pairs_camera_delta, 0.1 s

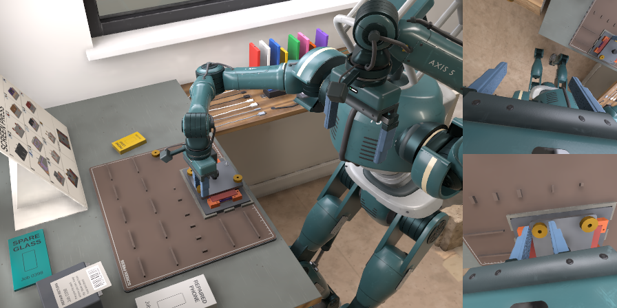R -81 91 1264, 2 77 63, -49 -55 68, 32. L 215 -29 815, 2 77 64, -56 -52 65, 110. Base. Camera 936, -2 -77 -64

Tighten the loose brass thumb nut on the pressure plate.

R: position x=+0 y=+0 z=+0 rotation rx=-0.5 ry=-22.8 rz=-18.8 | L: position x=+0 y=+0 z=+0 | base forward=+0 left=+0 turn_left=+0.0
